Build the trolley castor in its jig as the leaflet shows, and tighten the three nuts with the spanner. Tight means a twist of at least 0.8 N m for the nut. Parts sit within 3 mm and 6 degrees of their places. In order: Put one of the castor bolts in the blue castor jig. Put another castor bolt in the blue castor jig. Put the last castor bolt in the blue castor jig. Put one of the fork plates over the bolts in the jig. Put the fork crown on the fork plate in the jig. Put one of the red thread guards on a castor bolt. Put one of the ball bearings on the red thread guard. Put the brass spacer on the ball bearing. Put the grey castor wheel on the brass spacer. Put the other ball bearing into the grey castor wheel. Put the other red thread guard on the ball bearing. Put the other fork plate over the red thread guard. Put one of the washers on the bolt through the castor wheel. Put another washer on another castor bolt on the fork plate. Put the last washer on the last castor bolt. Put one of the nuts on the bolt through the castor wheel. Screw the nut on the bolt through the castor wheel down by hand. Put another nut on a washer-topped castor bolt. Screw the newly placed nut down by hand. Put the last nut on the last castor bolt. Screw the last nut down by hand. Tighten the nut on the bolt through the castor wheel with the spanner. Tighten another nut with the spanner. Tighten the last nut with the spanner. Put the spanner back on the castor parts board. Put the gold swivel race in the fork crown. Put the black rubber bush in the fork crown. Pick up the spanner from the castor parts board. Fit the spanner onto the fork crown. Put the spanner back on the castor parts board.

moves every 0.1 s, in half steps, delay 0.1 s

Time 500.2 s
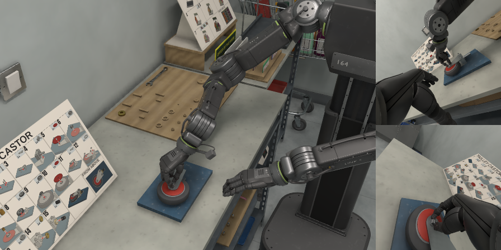C537 R488717462499600500410500456000t506532605i521546605m505538559r492534552l482534548e533667545 L537705441471596503595529490080t513510603i518411604m503410605r489410602l476412586e642645443

Rt511511497i496488495
Rt510513495i496487494
hold
Rt509516494
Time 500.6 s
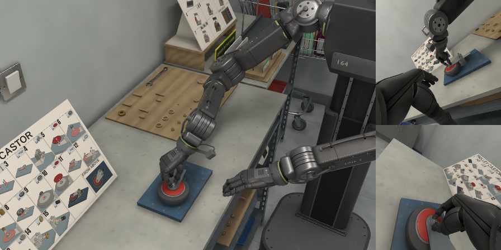C537 R488717462499600500410500456001t509529605i517548606m505538559r492534552l482534548e533667545 L537705441471596503595529490080t513510603i518411604m503410605r489410602l476412586e642645443

Rt508517493
hold
Rt502500499i498500499
Rt501497500i497503500
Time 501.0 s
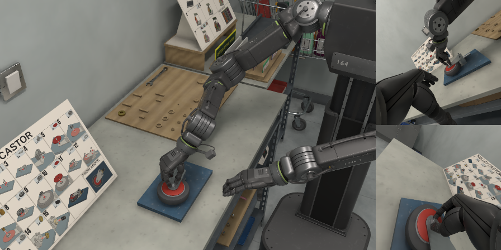C537 R488717462499600500410500456002t512529605i516549606m505538559r492534552l482534548e533667545 L537705441471596503595529490080t513510603i518411604m503410605r489410602l476412586e642645443

Rt501495500i498504500
Rt499497500
Rt495499500i505501500
Rt491502500i509498500
